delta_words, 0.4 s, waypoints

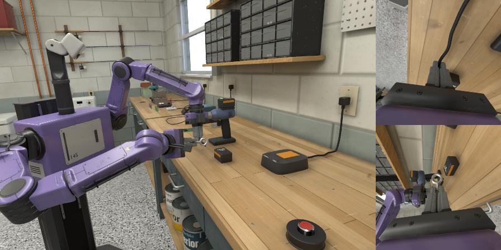R 0 268 786, 61 25 75, 3 94 -34, 6. L 28 314 946, 1 97 -22, 89 9 45, 6. Camera 383, -1 25 97, 100 6 0

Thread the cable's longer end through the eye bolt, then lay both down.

R right 4 down 19 away 10 tipaway 0 close 6 L up 1 near 2 close 6
